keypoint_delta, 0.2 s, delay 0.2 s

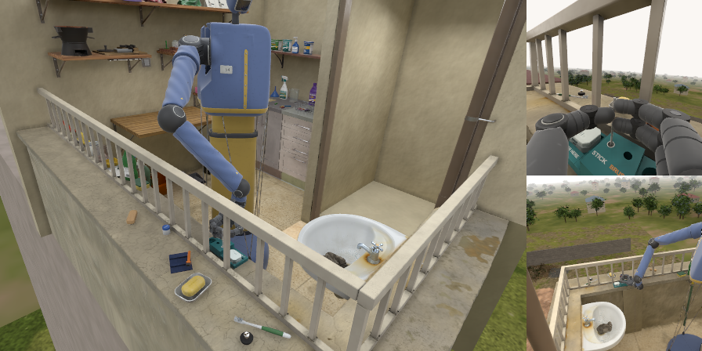R -126 779 1044, -17 0 -99, -99 -1 17, 0, tips 0 -11 158, 15 8 159, -15 8 159. Base. Camera 1693, 2 43 90, 100 -5 0

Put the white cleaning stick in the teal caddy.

R500510500499501500499501500t500501500i500500500m500500500 B500500500
